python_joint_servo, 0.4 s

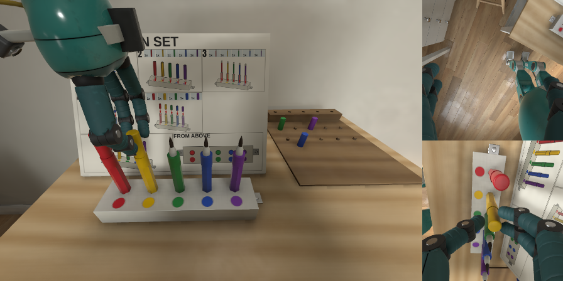R joints 86 32 -70 105 81 -95 103, 388 -7 157, 6 -4 -100, 97 -23 7, 17, tips 0 -18 145, 12 15 145, -12 16 146. L joints 6 129 22 107 -47 94 -60, 313 358 418, 0 -1 -100, 1 -100 1, 126, tips 0 75 145, 12 -74 147, -12 -74 147. Torso joints 486. Base. Head -24 37. Camera 188 -35 277, 73 -33 -60, -41 -91 0
right.servo_j([1.499, 0.556, -1.217, 1.830, 1.408, -1.656, 1.793])
right.gripper.move(0.017)
right.move_thumb(0.000, -0.018, 0.145)
right.move_index(0.012, 0.015, 0.145)
right.move_middle(-0.012, 0.016, 0.146)
left.servo_j([0.100, 2.255, 0.392, 1.876, -0.813, 1.636, -1.053])
left.gripper.move(0.126)
left.move_thumb(0.000, 0.075, 0.145)
left.move_index(0.012, -0.074, 0.147)
left.move_middle(-0.012, -0.074, 0.147)
torso.move(0.486)
base.move(0.000, 0.000, 0.000)
head.move(-0.420, 0.640)

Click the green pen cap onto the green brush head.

right.servo_j([1.504, 0.558, -1.212, 1.831, 1.414, -1.661, 1.793])
right.gripper.move(0.025)
right.move_thumb(0.000, -0.021, 0.146)
right.move_index(0.012, 0.021, 0.147)
right.move_middle(-0.012, 0.021, 0.147)
